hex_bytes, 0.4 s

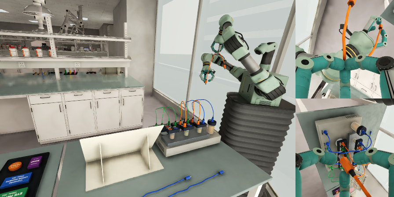R 522 261 1239, -7 84 -54, -16 -55 -82, 30, tips 0 -23 132, 20 11 132, -20 11 133. L 576 15 1261, 8 91 41, -16 42 -89, 0, tips 0 8 133, 7 -5 133, -8 -4 133. Base. Camera 658, 1 33 94, 100 -4 0

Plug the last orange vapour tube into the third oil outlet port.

800800800800800800CA7800800800800800800800800800800800800800800800EB1800800800800800800800800800800800800
